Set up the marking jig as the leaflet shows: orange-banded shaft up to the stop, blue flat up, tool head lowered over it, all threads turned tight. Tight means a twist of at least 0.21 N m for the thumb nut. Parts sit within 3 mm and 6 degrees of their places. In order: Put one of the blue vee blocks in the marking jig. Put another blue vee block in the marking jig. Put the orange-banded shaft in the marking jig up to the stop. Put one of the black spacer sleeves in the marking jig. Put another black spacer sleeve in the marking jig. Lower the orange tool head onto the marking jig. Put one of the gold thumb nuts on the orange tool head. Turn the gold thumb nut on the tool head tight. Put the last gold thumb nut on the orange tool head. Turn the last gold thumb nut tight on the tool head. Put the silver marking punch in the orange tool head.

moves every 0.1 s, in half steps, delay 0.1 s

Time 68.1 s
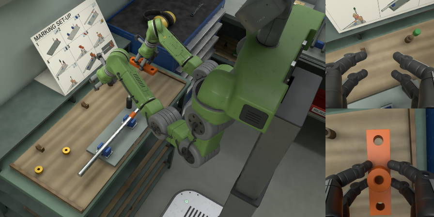C548 R502794587481597513558500582024t519481645i518521645m482524646r482474646e571752531 L457778536468586538577501564043t519529647i518470647m482470647r482530647e525741453

R501468379499496498500r500525491
R500470377498496501500t500511496 L502500499
R502470376498494501500
R502470376499494498500
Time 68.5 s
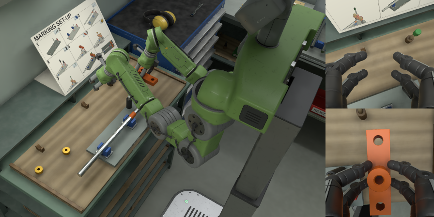C548 R502787561481597513555500584024t519481645i518521645m482524646r482474646e577754519 L457778536468587538577501564043t519529647i518470647m482470647r482530647e525741453

R502476376499496498500
R501484386497496499500i500481493m500477492r500524492
R501504414
R501520446498498501500
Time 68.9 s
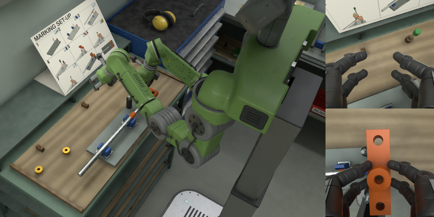C548 R502783536481597512552499585024t519481645i518520645m482524646r482474646e582754510 L457778536468586538577501564043t519529647i518470647m482470647r482530647e525741453

R503518473t500510496i500482493m500478492r500523492
Ri500483493m500479492
Rm500479493r500522492
hold
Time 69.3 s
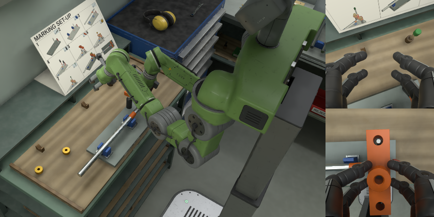C548 R502787529481597512551500586024t519481645i518520645m482524646r482474646e584756508 L457778536468586538577501564043t519530647i518470647m482470647r482530647e525741453

R501498497
R501508497501498502500
R502520499500498504500
R502528499
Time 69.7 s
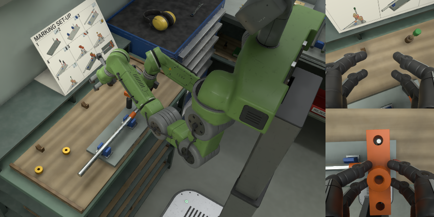C548 R502788528480597512551500586024t519481645i518520645m482524646r482474646e584756508 L457778536468586538577501564043t519529647i518470647m482470647r482530647e525741453

R502532499501500502500
R503530498
R502528496
R501516497
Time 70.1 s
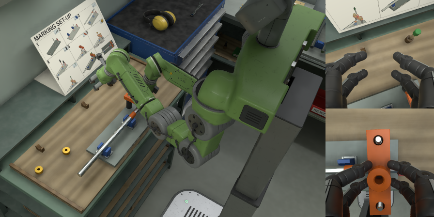C548 R502795529479597512551501586024t519481645i518521645m482524646r482474646e587760508 L457778536468586538577501564043t519529647i518470647m482470647r482530647e525741453

hold
Rt500511496i500480492m500477491r500524491
hold
R500498500500500500500
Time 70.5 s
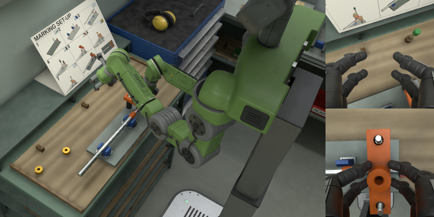C548 R501796529477597513551501586024t519481645i518521645m482525646r482474646e587760508 L457778536468586539577501564043t519529647i518470647m482470647r482530647e525741453

hold
hold
hold
R502496499500500500500
hold
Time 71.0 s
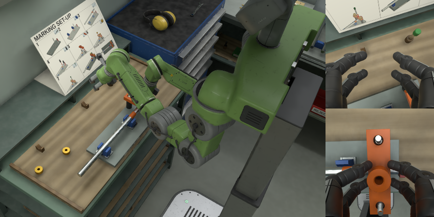C548 R501796529477597513551501586024t519481645i518521645m482524646r482474646e588761508 L457778536468586538577501564043t519529647i518470647m482470647r482530647e525741453

hold
hold
R502498499m500478492 L500500496501498497500i500501500m500501500r500499500
R502504499499500498500t500505498i500490497m500489497r500512497 L490506476503486489500t500499500
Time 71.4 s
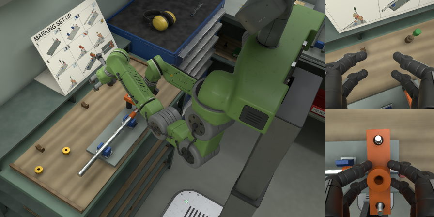C548 R501796529477596513551501586024t519481645i518521645m482524646r482474646e588761508 L457778536468586538577501564043t519529647i518470647m482470647r482530647e525741453

R502506499498500497500t500499500i500501500m500500501r500500501 L479514452502470480500
Rm500501500r500499500 L466526425504450470500
Rt500498500i500502500m500502499r500499499 L455534406503432461500
Rt500497500i500503500m500502499r500498499 L451536396502422460500
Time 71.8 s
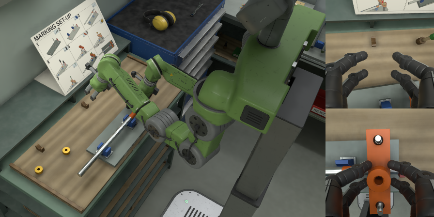C548 R501796529478597512551501586024t519480644i518521644m482526647r482472647e587760508 L451783523474591532554486583041t519529647i518471647m482471647r482529647e522742451

Rt500495501i500505501m500503500r500497500 L451534396501418462500
Rt500486502i500512502m500507500r500492500 L451536396499416466500
R503502498t500483502i500514502r500495500 L453536395495414468500
R503486498t500481503i500510502m500505500 L451534396493412472500
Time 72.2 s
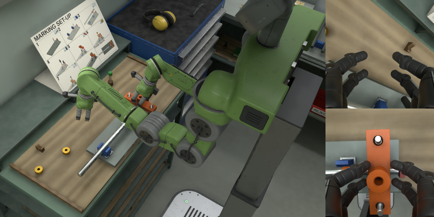C548 R501796529478597512551501586038t519474645i518528646m482531646r482468647e587760508 L440791500485597519489479597041t519529647i518471647m482471647r482529647e515741446

R503462501t500493501i500504501 L451536396489412474500
R503438510t500501500 L452536398489416477500
R508426526502502503500t500504500i500499500 L457536407487422482500
R514442559506506506500t500504500 L472540431489442488500
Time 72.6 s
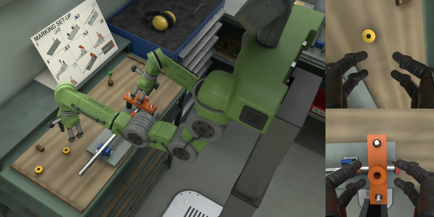C548 R502789530478597512551501586057t519462646i518535647m482534646r482466646e585758508 L430799480495600507435491575041t519529647i518471647m482471647r482529647e504739443

R519464593509510508500 L485540458493464495500
R524480609509512511500 L494524482496484500500
R525484610510510513500 L501506497
R525484610511510512500
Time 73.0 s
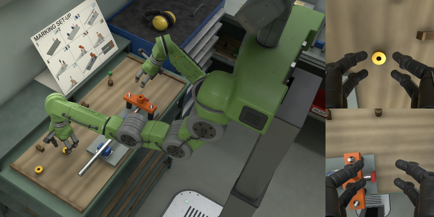C548 R505779550472594519557500582052t519466646i518535647m482534646r482466646e586756511 L425807469500600500414500552041t519529647i518471647m482471647r482529647e498739441

R524484609511510512500
R522486605510510513500
R521490596510510513500
R516506572508508509500
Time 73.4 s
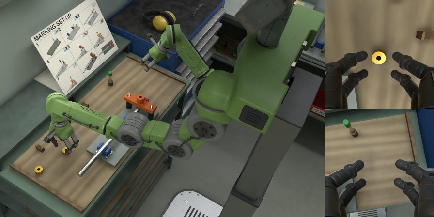C548 R510776574465589528563500578052t519466646i518535647m482534646r482466646e587757516 L426807469500600500415500552041t519529647i518471647m482471647r482529647e498739441

R510522545506504506500
R506516522
hold
hold
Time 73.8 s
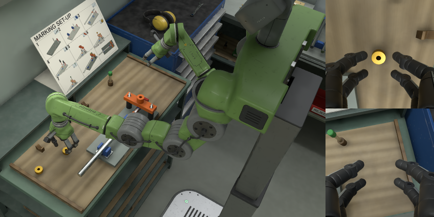C548 R512779583463587532565500576052t519466646i518535647m482534646r482466646e587759518 L426807469499600500415500552041t519529647i518471647m482471647r482529647e498739441

hold
hold
hold
hold
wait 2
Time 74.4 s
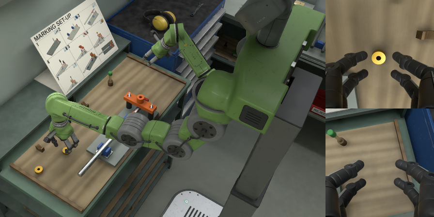C548 R512779583463587532565500576052t519466646i518535647m482534646r482466646e588759518 L426807469500600500415500552041t519529647i518471647m482471647r482529647e498739441

L506512499t500495500i500505500m500505500r500494500
L508524498
L506530499499500498500t500495500i500505500m500505500r500494500
L503528498t500495500i500505500m500505500r500494500
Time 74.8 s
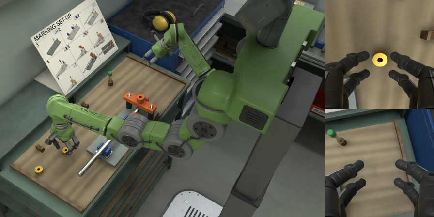C548 R512779583463587532565500576052t519466646i518535647m482534646r482466646e588759518 L426810469500600500415500552033t519524647i518475647m482475647r482524647e499740441

L504526500t500495500i500505500m500505500r500494500
L502520499t500495500i500505500m500505500r500494500
L502510499501500502500t500495500i500505500m500505500r500494500
Lt500495500i500505500m500505500r500494500
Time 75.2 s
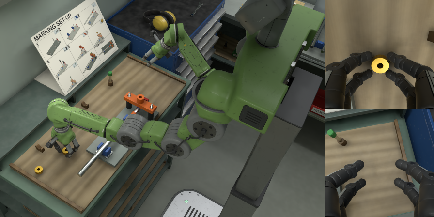C548 R512779583463587532565500576052t519466646i518535647m482534646r482466646e588759518 L426816469501600500415501552022t519519647i518480647m482480647r482518647e498741441

L502498499t500495500i500505500m500505500r500494500
Lt500495500i500505500m500505500r500494500
Lt500495500i500505500m500505500r500499499
Lt500497500i500505500m500506500
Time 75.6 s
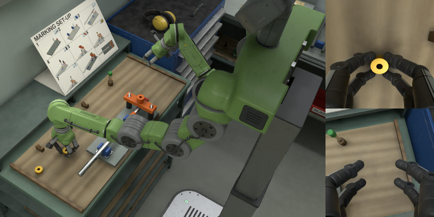C548 R512779583463587532565500576052t519466646i518535647m482534646r482466646e588759518 L426816469500600500415500552012t519513647i518485647m482486647r482512647e498742441

Lt500499499i500502499m500501499r500497499
Lt500495498i500508497m500507497r500490497
Lt500490496i500513494m500512494r500483494
Lt500487495i500517492m500516493r500481492
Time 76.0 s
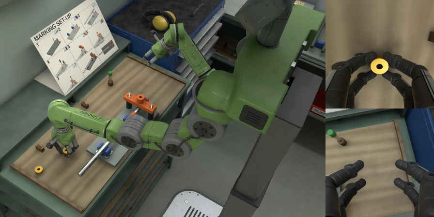C548 R512779583463587532565500576052t519466646i518535647m482534646r482466646e588759518 L427816469500600500415500552009t519512647i518487647m482488646r482511647e498742441

Lt500492497i500512495m500510496r500489496
Lt499494497i500512495
hold
hold
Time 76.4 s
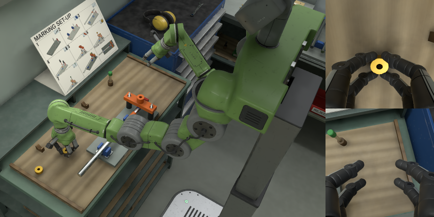C548 R512779583463587532565500576052t519466646i518535647m482534646r482466646e588759518 L426816469500600500415500552006t519510646i518488646m482490646r482508646e498742441

hold
L502464499
L505430501500496500500
L519410517500474500500
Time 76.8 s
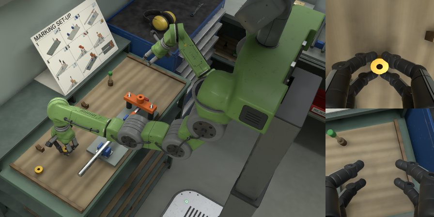C548 R512779583463587532565500576052t519466646i518535647m482534646r482466646e588759518 L427814469500600500415500552006t519510646i518488646m482490646r482509646e498741441

L536408534499450498500t499492496i500514494m500511495r500488494
L551424552499426498500t499491496i500515494m500512495r500487494
L560450564499408498500t499490495i500516493m500513494r500486493
L565466569499402498500
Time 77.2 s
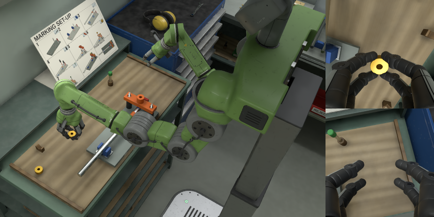C548 R512779583463587532565500576052t519466646i518535647m482534646r482466646e588759518 L435794478499600500401499511005t519509646i518488646m482490646r482508646e503739443

L563474570499400498500e525506527
L564478567501400497500t499491496e525504527
L564480567502402499500e525504527
Re498498501 L566482566500402500500e522510529
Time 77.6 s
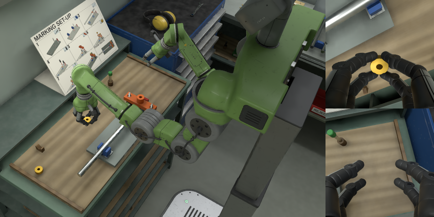C548 R512779583463587532565500576052t519466646i518535647m482534646r482466646e588759518 L448789493500600500420500440005t519509645i518488646m482490645r482508646e510741448

Re498496501 L566482566501400497500e518510531
L564484567501400497500
L561484566500402500500
L564484567500402500500
